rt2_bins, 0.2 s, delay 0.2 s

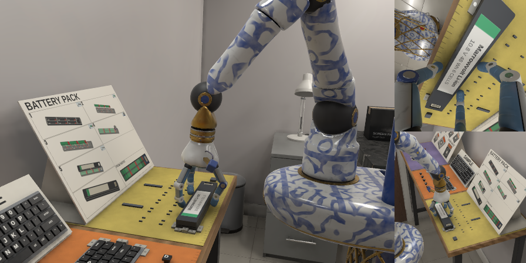R 398 170 26, 7 0 -100, 100 -6 7, 75, tips 0 -46 147, 39 23 146, -39 23 146. Camera 256 968 378, 17 -96 -22, -98 -18 3

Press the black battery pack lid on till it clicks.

0 126 128 136 128 129 128 120 128 128 128 128 128 128 128 128 128
